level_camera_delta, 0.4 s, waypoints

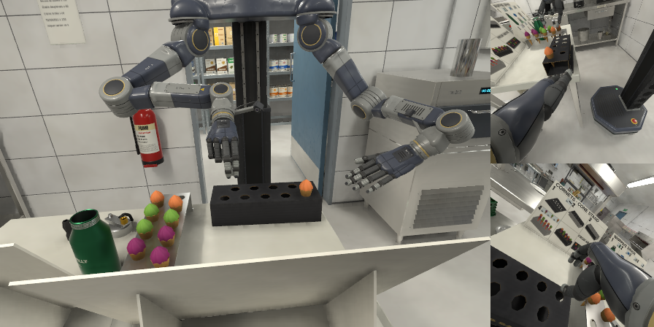R -45 285 603, 4 93 -36, 5 -36 -93, 48, tips 15 15 124, 24 78 126, 6 78 125, -10 40 66, -21 39 60. L 368 378 710, -17 88 43, 95 3 31, 28, tips 55 -104 74, 26 -141 100, 5 -154 102, -17 -145 97, -40 -123 85. Base. Camera 434, -2 40 92, 100 4 0

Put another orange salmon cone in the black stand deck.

R406503487500507501501t500500500i500500500m500500500r500500500l500500500 L500500500500500500500i501497497m500501500r500500500l500500500 B500500500
